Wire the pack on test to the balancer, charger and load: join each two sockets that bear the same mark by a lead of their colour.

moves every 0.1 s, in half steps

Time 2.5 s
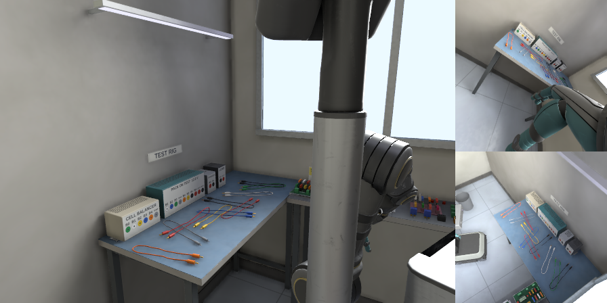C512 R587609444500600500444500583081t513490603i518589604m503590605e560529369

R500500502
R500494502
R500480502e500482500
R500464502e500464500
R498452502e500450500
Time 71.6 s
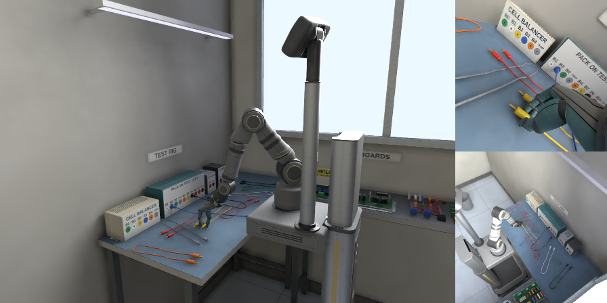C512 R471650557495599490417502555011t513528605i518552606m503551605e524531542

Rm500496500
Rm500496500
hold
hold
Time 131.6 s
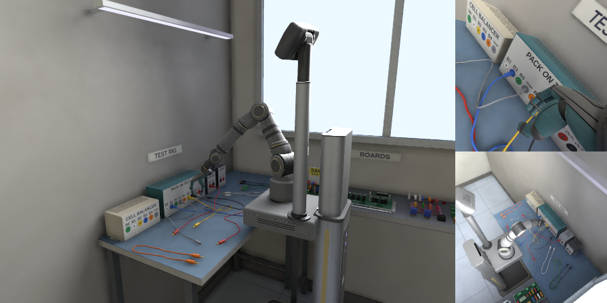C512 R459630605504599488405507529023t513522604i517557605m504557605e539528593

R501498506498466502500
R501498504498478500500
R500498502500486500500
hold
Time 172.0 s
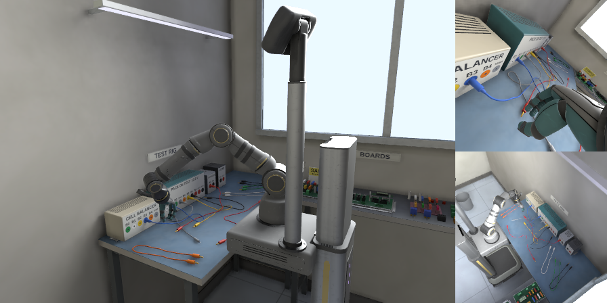C512 R433633538488599499551507585021t513523604i517556605m503556605e493542522

hold
hold
hold
R503490505500490500500
R506480509500480500500t500505499i500497499m500498499
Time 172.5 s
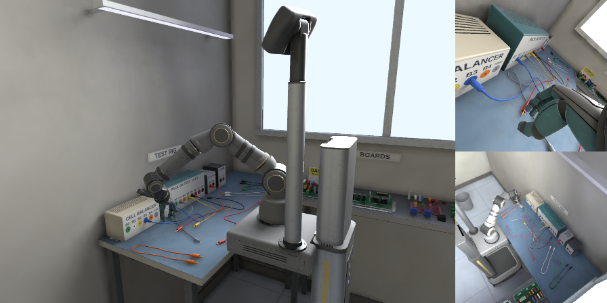C512 R433632538488599499550507586021t513523604i517556605m503556605e494542522

R511474518500464500500t500500501i501500500m500499500
R516476525502452500500t500504499i500497499m500498499
R519484528502444500500t500499501i500501501m500500501
R519488528502442500500t500499500
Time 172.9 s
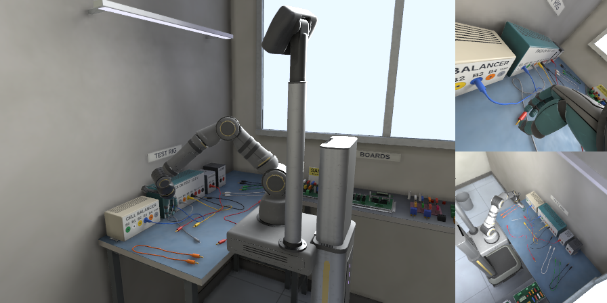C512 R435628541488599497526506596016t513525604i518554605m503554605e500535522

R519492530502440498500
R519496530502440498500
R519498530502442500500
R519500530500442500500
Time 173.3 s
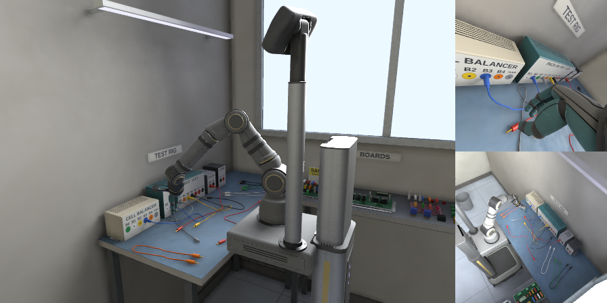C512 R439628546490599494490505599019t513524604i518556606m503555606e508529523

R519502530500442500500
R519506530500442500500
R519508530502442502500
R517510529502440502500
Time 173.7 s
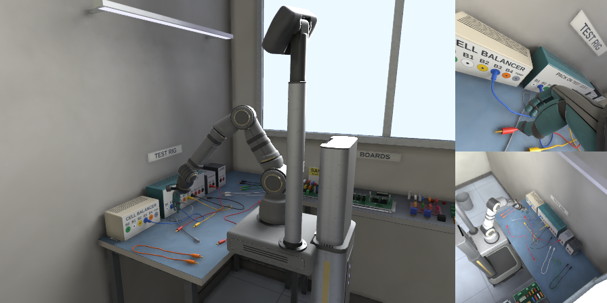C512 R442628551493599491456504590019t513524604i518556606m503555606e515526525

R517514527502440502500
R516518527502442500500
R516522525502444500500e508504534
R516528523500448500500e513512563
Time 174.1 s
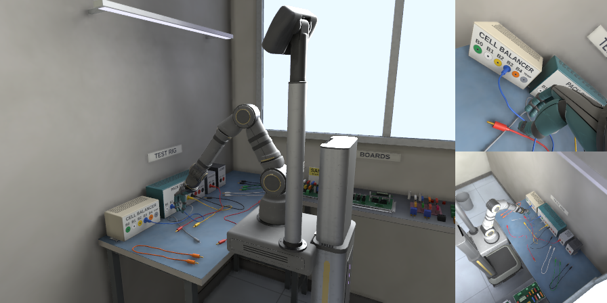C512 R445631555495599491427503568019t513524604i518556606m503555606e517525528

R513530517498456500500
R508528512500464500500
R503520507500476502500
R501516504500484502500
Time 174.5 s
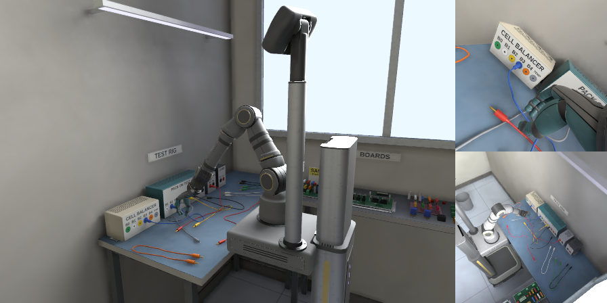C512 R447637557498599490413503550019t513524604i518556606m503555606e520528540

hold
R498504502
hold
hold
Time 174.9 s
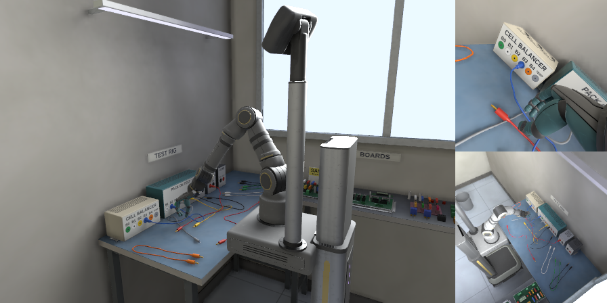C512 R447638558498599489412503547019t513524604i518556606m503555606e520530543

hold
R494510489
R486522475500498500500
R477534459
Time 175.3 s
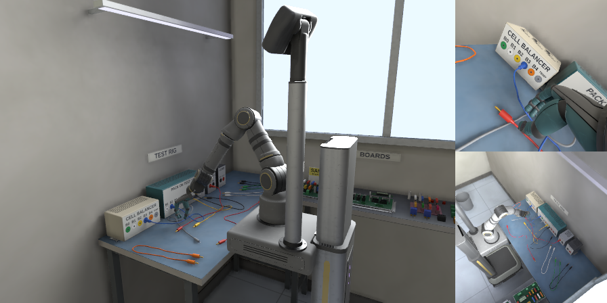C512 R446639556498599489411503546019t513524604i518556606m503555606e519531544

R474542453502498500500
R479542460
R486540473
R494534491
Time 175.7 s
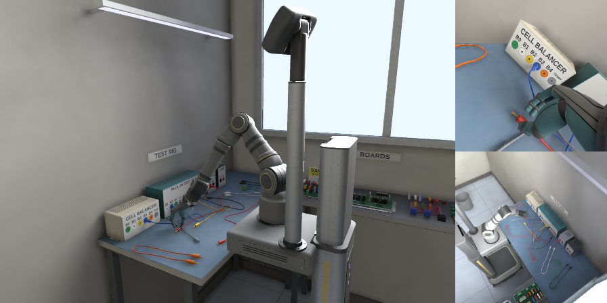C512 R442647549498599490411502546019t513524604i518556606m503555606e514536548

R500528500
R506518511
R511508520e506506511
R514506525m500501500e508504510
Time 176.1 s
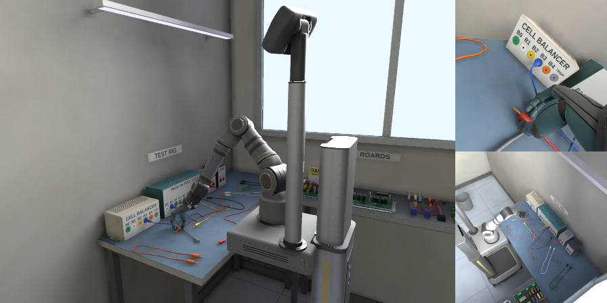C512 R442650550497599490411502546019t513524604i518556606m504554605e513539551

R512508522e508504510
R509508516e504506511
Rm500503501e503504507
hold
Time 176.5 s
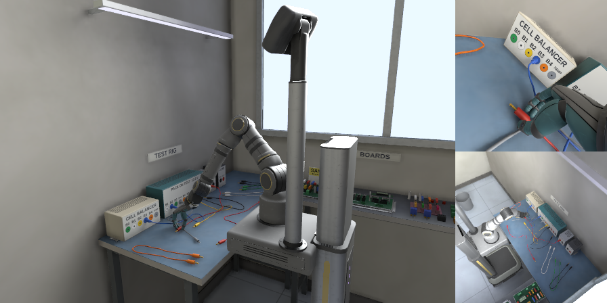C512 R443650552497599490411502545018t515524604i518555606m504553604e514539552

Rt498500500m499504501
Rt497500500i500500499
Rt497502500i500496499m499500501
Rt498504500i500495500m500498501
hold
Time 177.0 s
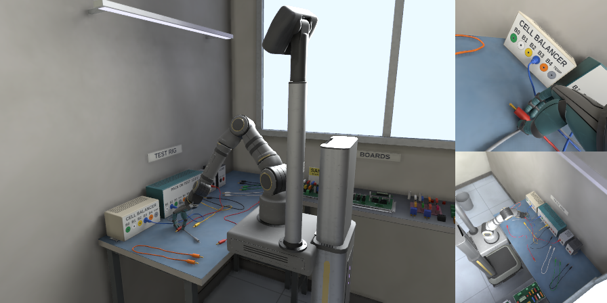C512 R443650552497599490411502546017t515524605i518553605m503554604e514539552

Rt498505500i500496500m500497501
Rt498505500i500495500m500497501
Rt499501500i500495500m500497501
Rt499500500i499500500m500497501
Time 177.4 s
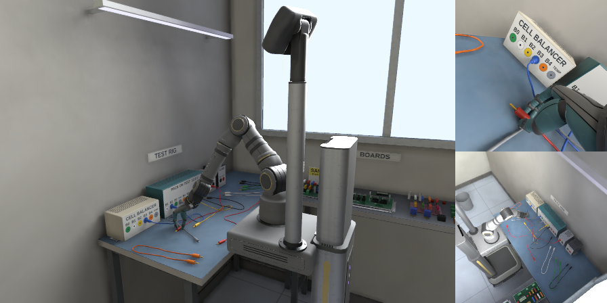C512 R443650553497599490411502546011t514527605i518550606m504551605e514539552

Rm500496500
R504508501m500496500
hold
Rm500498501
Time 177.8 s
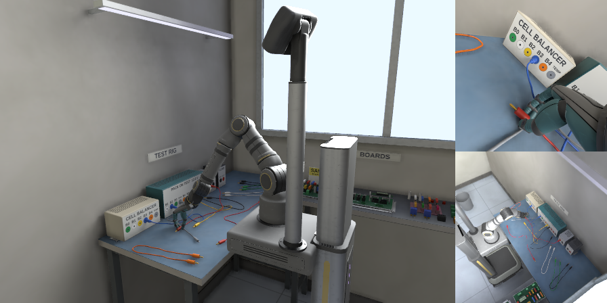C512 R443650553497600491411502546010t513526605i517550606m504548605e514539552

Rt500510497i500494498m500499500
Rt501517494i500489496m500497498
Rt502523491i500486494m500495497
Rm500495498
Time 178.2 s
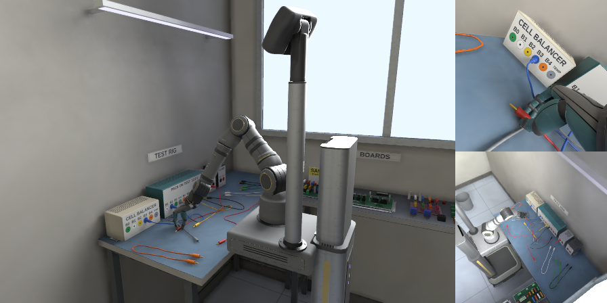C512 R443650553497600491411502546007t513529604i518549605m504548604e514539552

hold
hold
R506486491i498487495
R511462484
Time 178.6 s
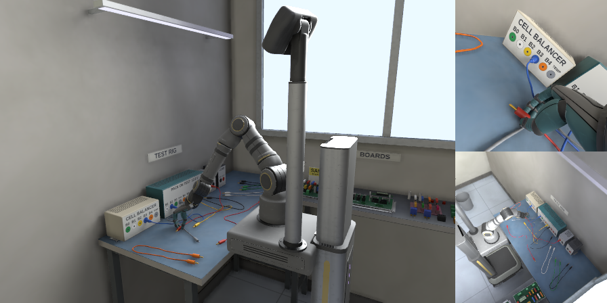C512 R444650553497599490411502546006t513529604i519549605m503548604e514539552

R516424478500506498500
R524400482503512496500
R524396490505520495500
R522406500507522495500
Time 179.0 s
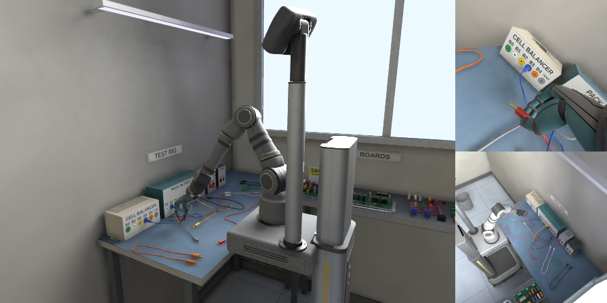C512 R448636550499600492414503551006t513530604i517549605m503548604e520526536

R517416505507524497500
R523420518507530495500
R531418534510542492500
R538420551508550487500
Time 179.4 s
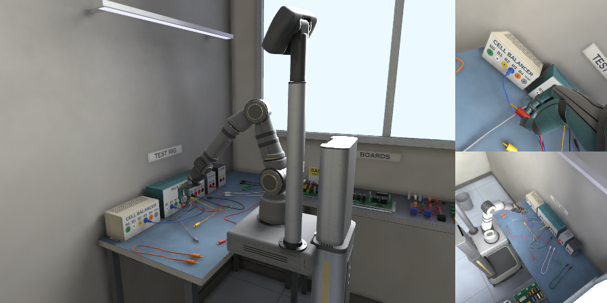C512 R451621553500600497425502566006t513530604i517549605m503548604e528520523

R537428564508556487500
R538442574506558489500
R534456583504560491500
R533470589501560492500
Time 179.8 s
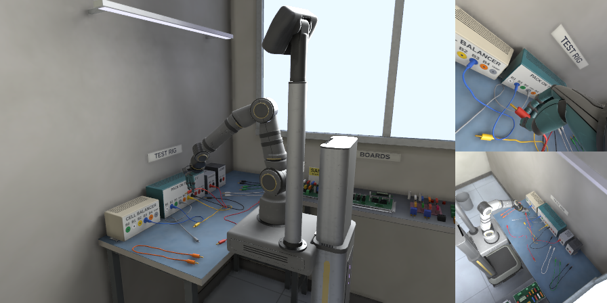C512 R457610563506600500448503585006t513530604i517549605m503548604e532519520

R532482597501560496500
R531494601500558500500
R528504605499558504500
R526516606499558508500
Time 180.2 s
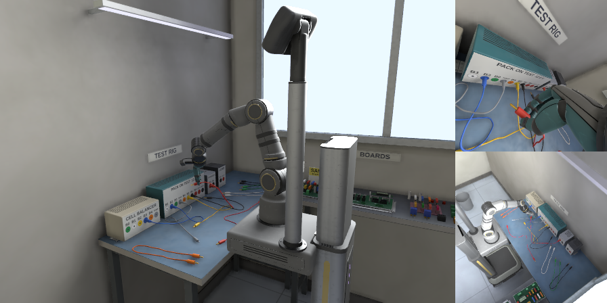C512 R464607582507600497486504599006t513530604i517549605m503548604e528521527

R524526608500558512500
R521540609501558514500
R519552611503556517500
R515566608505552517500
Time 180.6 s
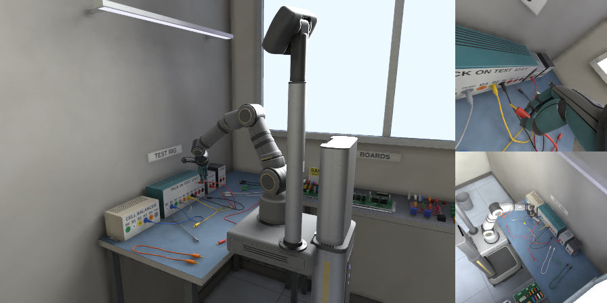C512 R467614601497600496521505598006t513530604i517549605m503548604e521526537

R510578603505548517500
R504588594507542516500
R497594585506536513500
R492588566506526511500
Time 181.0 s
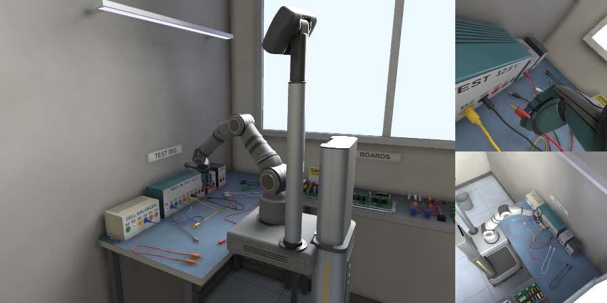C512 R468626616489599500544505589006t513530604i517549605m503548604e512538548

R492572547505518509500
R493552529
R493534515504504503500
R497518508502502500500
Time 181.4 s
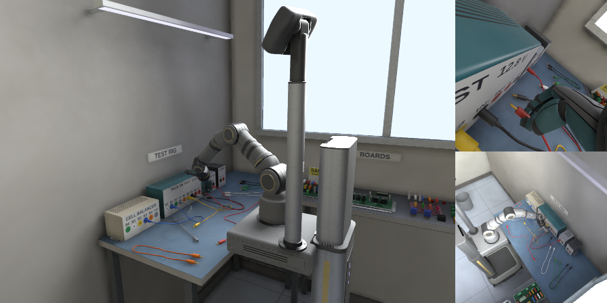C512 R467639625484599504554505584006t513530604i517549605m503548604e507546553

R497508504
hold
hold
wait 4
R500498498
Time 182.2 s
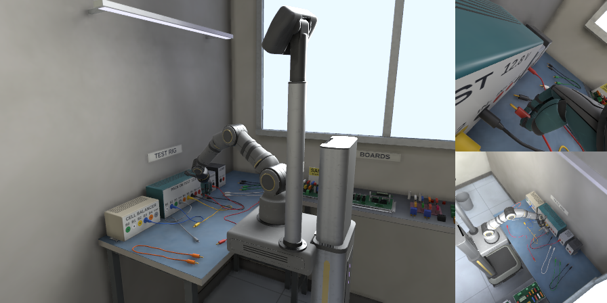C512 R466640625484599504554505584006t513530604i517549605m503548604e506547554

hold
hold
R500500500
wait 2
R493500505498500498500
R486500508497502495500
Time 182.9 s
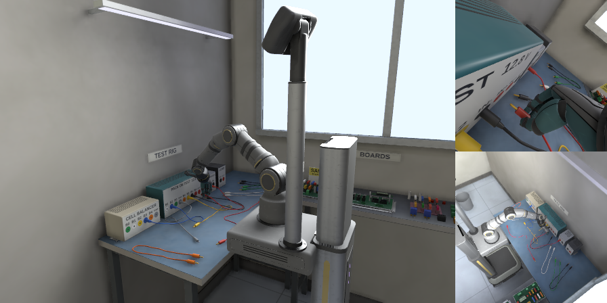C512 R466640625485599504554505584006t513530604i517549605m503548604e506548554

R480502511495502495500
R478500510495504495500
R480500511497502495500
R482500509
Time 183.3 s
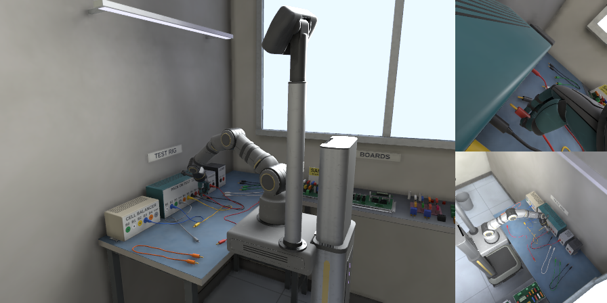C512 R463640627488599502556506583006t513530604i517549605m503548604e504552556

R486500508
R488500508
R488498508
R488498508
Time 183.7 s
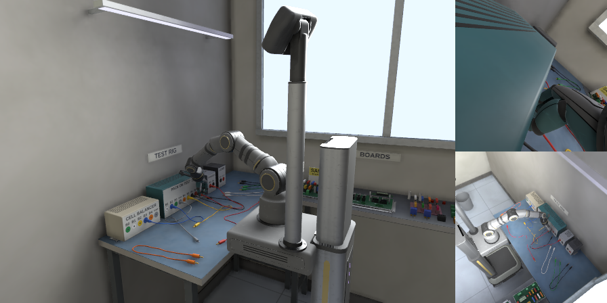C512 R460640628488599502556505583006t513530604i517549605m503548604e503555557

hold
hold
hold
R491498503t503522490i499484493m501493497
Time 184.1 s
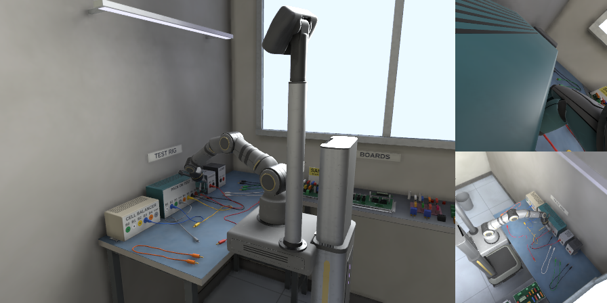C512 R460640629489599501556505583006t512530604i517549605m503548604e503556557

R487498506t504526488i499482492m501492497
R482498507i500481492
R484498507i502481491m500492496
R484498507
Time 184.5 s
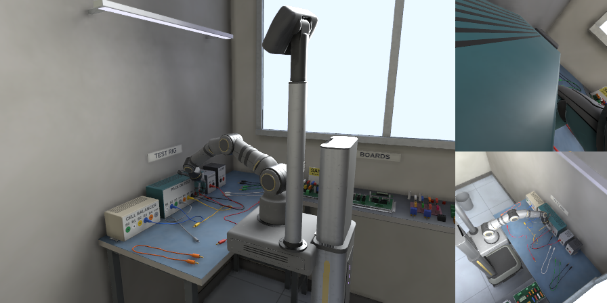C512 R458640630489599501556505583006t512530604i515549605m503548604e502558557

R482498507
R481498507
R481498505
R484498501
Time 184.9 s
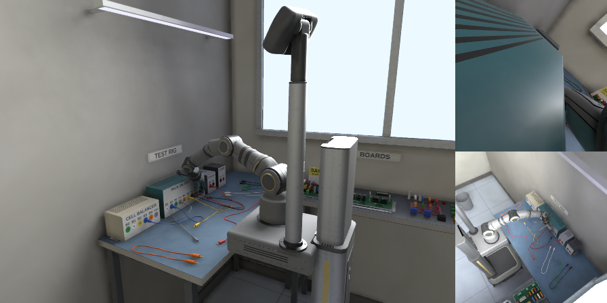C512 R457640630489599501556505582006t511530604i514549605m502548605e501560558

hold
R487500502
R489500502
R496500501
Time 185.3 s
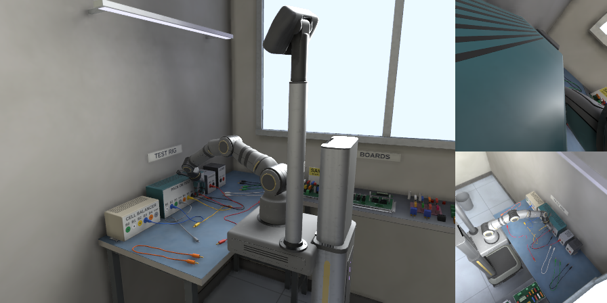C512 R457640630489599501556505583006t511531604i514550605m502549605e501560558

R500498500
R504498499
R507498497
hold
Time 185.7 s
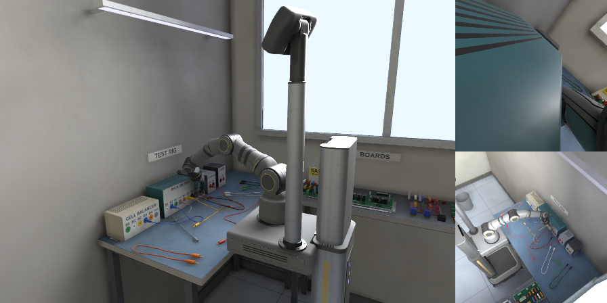C512 R457640630488599502556505583006t512530604i515550605m503548604e502558557

Rt503523490i502482493m501493497
Rt503525489i502481492
Rt503526487i502480491m501492496
hold
Rt502520492i500485494m500494497
R502498500t500507498i500495498m500498499
R500498500t500499500i500501500m500501500
R504496499t500499500i500501500
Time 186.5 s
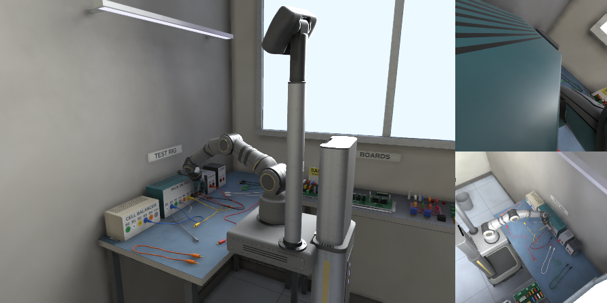C512 R457640630488599502556505583008t513529604i516551606m503549605e502558557

R507492495t500498500i500502500m500502500
R513480494t500498500i500502500m500502500
R520470489t500495500i500505500m500505500e521464496
R538466480498496502500i501503500
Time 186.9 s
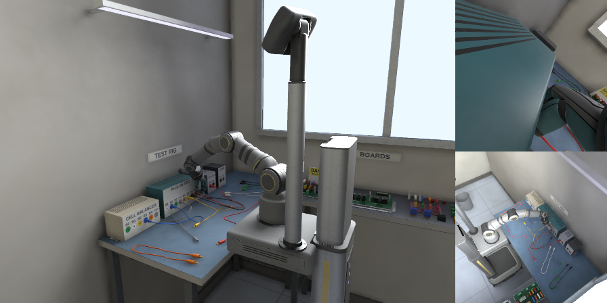C512 R459638629488599502556505583012t513527604i516553606m503551605e503554556

R556470469498492502500
R561476466498492502500i501500500m500502501
R552482471498494500500i501500500
R529490483498496500500
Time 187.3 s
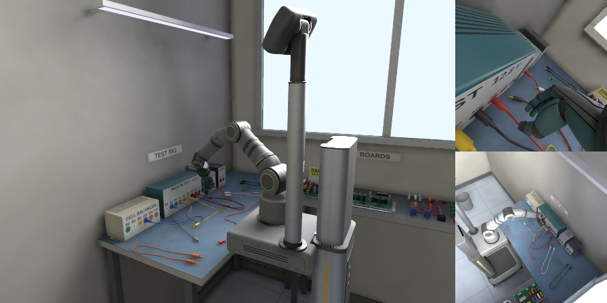C512 R469633623487599500552506585020t513523604i517555606m503555605e510543553

hold
hold
hold
R499490492496492501500
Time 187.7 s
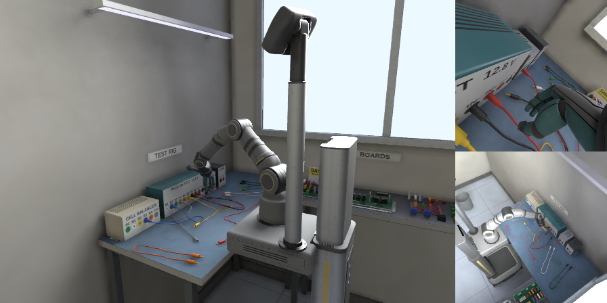C512 R470633622487599500551507586020t513523604i518555606m503555606e511541552

R500480480491482505500
R497474461486466508500
R497478447482456507500
R495484434481448507500
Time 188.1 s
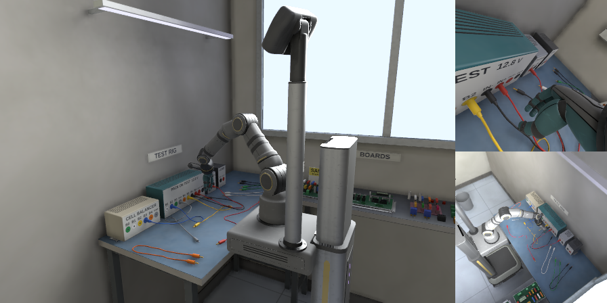C512 R470629615485598488532516593020t513523604i518555606m503555606e517536550

R494488430479446504500
R493492428481444503500
R491496425484442501500
R491500423488442500500
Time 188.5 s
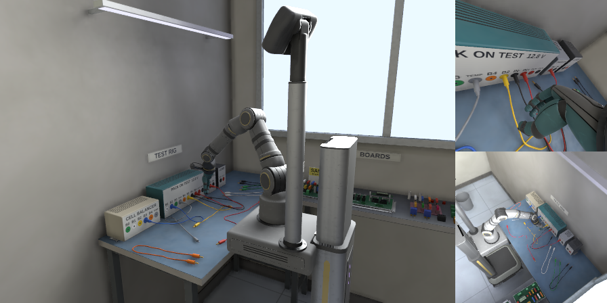C512 R469628601490596474499526596020t513523604i518555606m503555606e524531547

R492500421492442501500
R490502419498440500500
R490504419502440502500
R492510421508442503500
